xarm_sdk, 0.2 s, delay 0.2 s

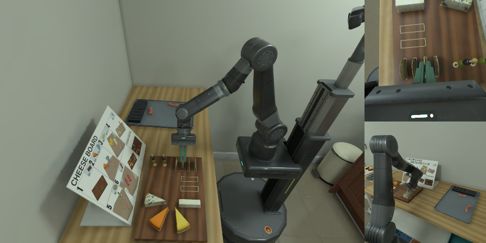R 510 178 69, 0 52 -86, 100 -1 0, 3. Base. Camera 516 774 782, 0 -78 -63, -100 -2 2
arm.set_servo_cartesian([510.0, 177.8, 68.9, 179.9, -31.2, 89.7])
arm.set_gripper_position(21)
base.move(0.0, 0.0, 0.0)

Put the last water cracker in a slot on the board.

arm.set_servo_cartesian([509.9, 177.6, 62.6, 179.8, -31.2, 89.7])
arm.set_gripper_position(45)
